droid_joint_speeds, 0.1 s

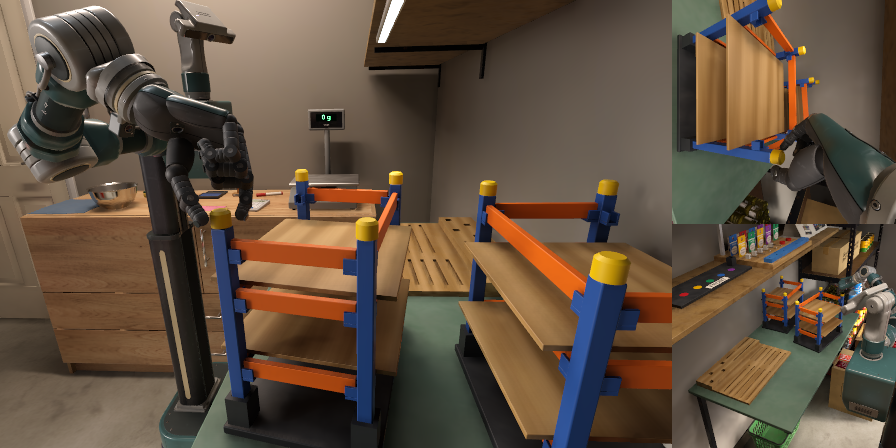R joints 100 103 -73 69 100 -69 -79, 365 -739 293, 28 -52 -81, 87 50 -1, 15, tips 15 26 125, 15 67 126, 6 44 71, -10 40 64, -21 39 58. Torso joints 739. Base. Camera 510 -1112 400, -6 95 -31, 100 5 -2

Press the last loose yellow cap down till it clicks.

[0.01, -0.10, 0.24, -0.09, -0.14, -0.22, 0.04, 0.84, 0.000, 0.000, 0.000, 0.000, 0.000, 0.000, 0.000, 0.000, 0.010, 0.000, -0.005, 0.017, 0.000, 0.000, 0.000, 0.000, 0.000, 0.000, 0.00]
